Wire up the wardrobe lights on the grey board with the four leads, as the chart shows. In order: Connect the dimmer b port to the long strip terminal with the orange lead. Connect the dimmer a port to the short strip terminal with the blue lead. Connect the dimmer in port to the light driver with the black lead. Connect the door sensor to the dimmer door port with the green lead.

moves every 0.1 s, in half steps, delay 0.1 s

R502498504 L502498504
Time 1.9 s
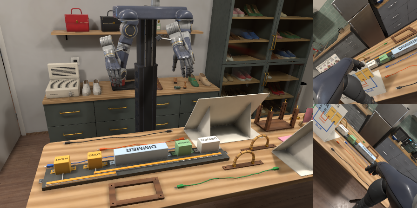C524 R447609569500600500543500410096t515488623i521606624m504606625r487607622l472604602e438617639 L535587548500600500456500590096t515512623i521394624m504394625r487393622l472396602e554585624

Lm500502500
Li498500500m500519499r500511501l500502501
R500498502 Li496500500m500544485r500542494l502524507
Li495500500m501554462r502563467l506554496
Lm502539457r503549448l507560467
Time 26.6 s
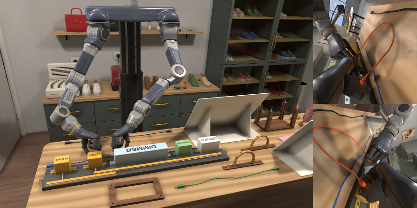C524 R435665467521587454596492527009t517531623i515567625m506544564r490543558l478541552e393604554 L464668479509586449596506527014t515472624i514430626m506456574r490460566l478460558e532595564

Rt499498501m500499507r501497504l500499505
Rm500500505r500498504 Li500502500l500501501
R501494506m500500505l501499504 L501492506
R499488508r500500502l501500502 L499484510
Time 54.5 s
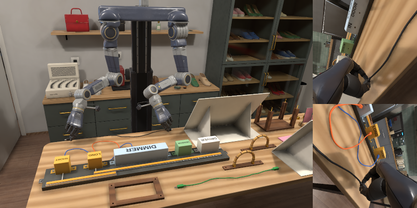C524 R396667508456588481538499408000t515537623i516559625m507545563r490542556l478541551e436619612 L523670541546587517482490598001t515465624i516442624m507456564r490459557l478459551e548618616

R548454509500474500500 L504484483527528502500t500494499i500505499r500499500
R552458510500472500500 L504488483525528500500t500493498i500507498
R558462510502472500500 L504492483525528500500t500495499i501506498
R564464511501472498500 L505494480525528500500t500494499i501507498
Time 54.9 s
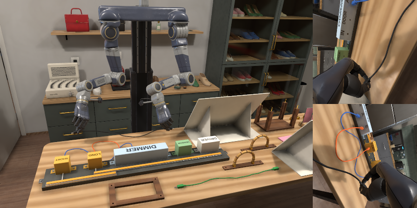C524 R406656510461588472556499417000t515537623i516559625m507545563r490542556l478541551e441619613 L523666537549584524502471596001t515465624i516442625m507455563r490457556l478459551e552615607

R566468510500472498500 L505494478524528498500
R566470508500472500500e513500503 L505496478522528497500
R568474508500470500500 L505496478521528495500
R568480508500470500500 L505498478521530493500
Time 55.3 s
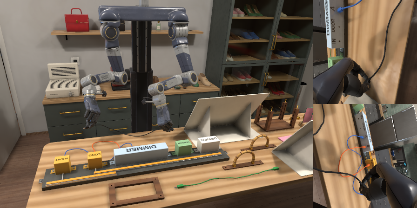C524 R421649511468588465573499431000t515537623i516559625m507545563r490542556l478541551e444618614 L525665532556578528522454586001t514465624i516442625m507455563r490457556l478459551e555611597

R570486507500470498500 L505498478521530493500
R567490506500472498500 L505500480518530491500t501492498i501508498
R565494503502472500500 L506500482518530489500
R564498499502470500500 L506500484518530489500t501491497i501509497
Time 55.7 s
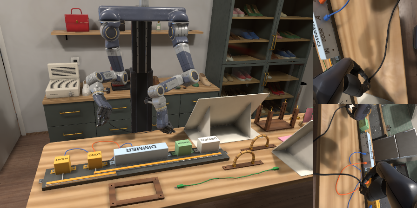C524 R436646512477588458586499449000t515537623i516559625m507545563r490542556l478541551e443618615 L526664527567570526537439570001t514465624i516442625m507455563r490457556l478459551e555606587

R561502495500472498500 L510500483518530489500t501494498i501507498
R558504494500472498500 L513502486516530488500t501493497i501508497
R558504492500472498500 L516502488515530486500t501493498i501507498
R557504490500472498500 L520502489513532486500e499482478
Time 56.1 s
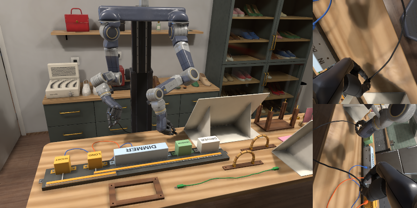C524 R451646511487588455595499470000t515537623i516559625m507545563r490542556l478541551e434619612 L529664523578560517545427551001t515465624i516442625m507455563r490457556l478459551e553602581

R561506489500472500500 L522502490513532486500t501493498
R567508486500470500500e425488438 L528502489511532485500
R576510481500468498500e429482423 L534502489509532485500
R583514479500468498500e447476412 L542502488509532485500i501507497
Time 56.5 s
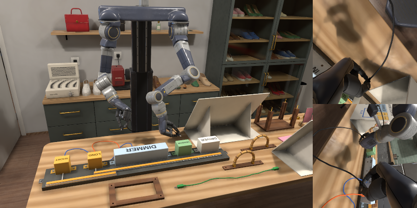C524 R465648508497589454600499491000t515537623i516559625m507545563r490542556l478541551e419618602 L534665519587549502546417532001t515465624i516442625m507455563r490457556l478459551e554599577

R592520479500470498500e471472406 L550502488505530488500
R598526478500472498500 L561502489504526493500
R598534478500474498500 L572504492503522495500
R594542479498478499500 L581504494501518496500
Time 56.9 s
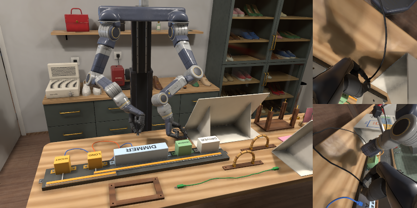C524 R485653503508589455599499515000t515537623i516559625m507545563r490542556l478541551e412612581 L545665515589542485544412517001t515465624i516442625m507455563r490457556l478459551e560599580

R579544476497486497500 L575502494500512498500
R562538474499492496500 L564502490500506500500
R540528480 L545502491
R525518486 L529500493
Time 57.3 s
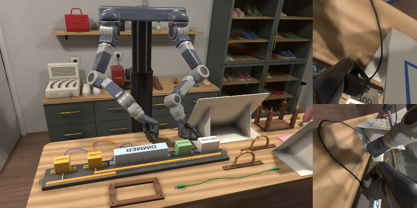C524 R503662497514589456596498526000t515537623i516559625m507545563r490542556l478541551e421606566 L562666513588541476544411512001t515465624i516442625m507455563r490457556l478459551e569599586

R511510493 L512498497
hold
hold
R499498502498500500500 L500498502
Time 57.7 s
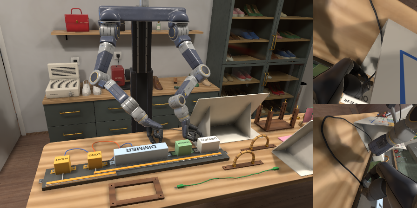C524 R507665495514589456596497527000t515537623i516559625m507545563r490542556l478541551e424605563 L565666512588541476544411512001t515465624i516442625m507455563r490457556l478459551e570599586

hold
hold
hold
hold
L499498502
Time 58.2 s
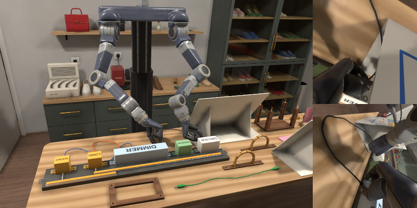C524 R507665495514588455596498527000t515537623i516559625m507545563r490542556l478541551e424605564 L566666512588541476544411512001t515465624i516442625m507455563r490457556l478459551e570599586

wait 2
R499496502 L498498500498502499500
R497492503500502500500 L501496498493502498500
R498492500 L503498497493500498500
R501496496 L503498495
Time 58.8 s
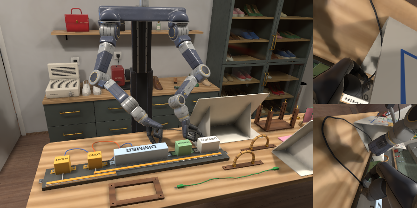C524 R506664495514588455597498526000t515537623i516559625m507545563r490542556l478541551e424605564 L566666511588539474543411515001t515465624i516442625m507455563r490457556l478459551e570599586

R502498491 L501498494
R502498491 L502498491
R501496494 L502498493
R500496492 L501498494
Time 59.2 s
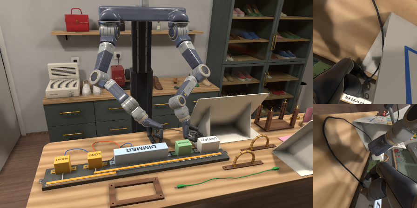C524 R507664493514589456597498526000t515537623i516559625m507545563r490542556l478541551e425604562 L566666509589538474543411515001t515465624i516442625m507455563r490457556l478459551e570599585

R500498492 L501498494
Lt500492498i501508498
Lt500490497i502510497
Lt500488496i502512496
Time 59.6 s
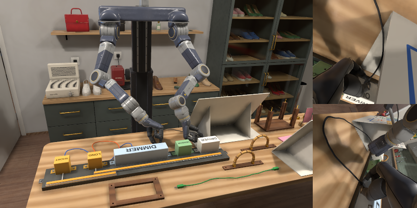C524 R507664493514589456597498526000t516537623i516559625m507545563r490542556l478541551e426604562 L566666508589539474543411515001t516465624i516442625m507455563r490457556l478459551e569598584

Lt500487496i502513495
R499498494t502523490i504476489m500500501r500501500 L503498497t501476490i504523489m500500501
R498498492t504534482i507466480 Lt503464482i507534480
R499498488t504535481i506465479 L506498492t504462480i508535478e502490491
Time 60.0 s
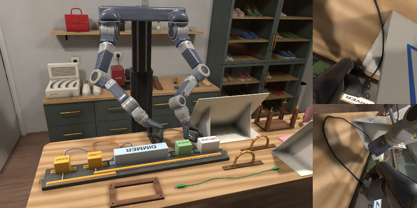C524 R507664492514589456597498526000t516537623i518558625m507545563r490543556l478541551e426604561 L566666508589539474543411515000t516464624i516443625m507455564r490457556l478459551e569598584

R500500484t504536480i506464478m500500499 L509496487i508536478m500500499
R499500478498502499500 L510496483
R498500474 L514498480498502499500
R498500467496504499500 L517496475
